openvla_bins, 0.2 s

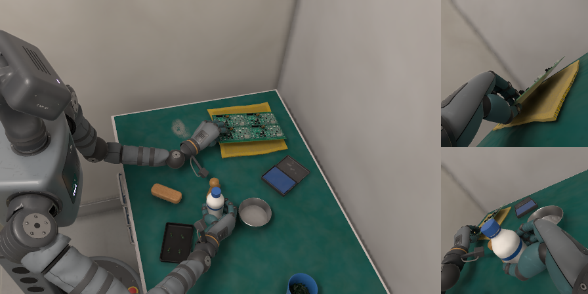R -17 176 1261, -30 -49 82, 95 -20 23, 42, tips 15 17 124, 21 73 125, 4 75 125, -12 76 122, -28 71 109. L 11 -47 1477, 49 -7 87, -51 78 35, 0, tips 16 -40 123, 22 -57 126, 4 -54 125, -12 -50 119, -28 -50 110. Camera 1143, 7 -64 -77

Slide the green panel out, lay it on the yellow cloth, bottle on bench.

128 128 128 128 128 128 73 128 128 128 128 128 128 128 128 128 128 128 128 128 128 128 131 124 127 119 120 132 0 129 143 134 129 117 132 128 121 131 128 127 128 128 127 128
